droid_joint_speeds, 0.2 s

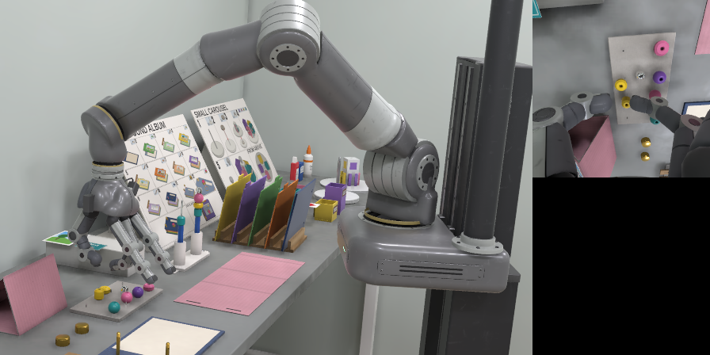R joints -44 49 -56 100 28 68 158, 617 40 63, 0 -1 -100, -90 45 0, 22, tips 0 -24 158, 30 125 156, 0 21 161, -30 124 158. Torso joints 702. Camera 354 1580 580, -2 -98 -21, -100 1 7

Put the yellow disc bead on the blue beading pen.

[0.00, 0.03, 0.02, -0.02, 0.02, -0.01, 0.01, 0.86, 0.000, 0.000, 0.000, 0.000, 0.000, 0.000, 0.000, 0.000, 0.000, 0.000, 0.000, 0.000, 0.000]
